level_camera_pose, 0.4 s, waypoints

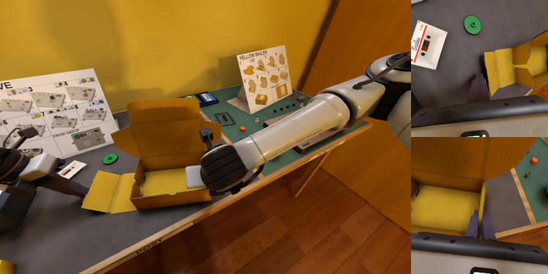R 10 426 288, -7 87 50, 99 0 14, 9. L -357 430 244, 34 92 18, 92 -37 11, 0. Base. Camera 456, 0 65 76, 100 0 0
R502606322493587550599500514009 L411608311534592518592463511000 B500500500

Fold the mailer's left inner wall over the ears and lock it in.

R503608322493587549599500514006 L422601313537591518591460511039
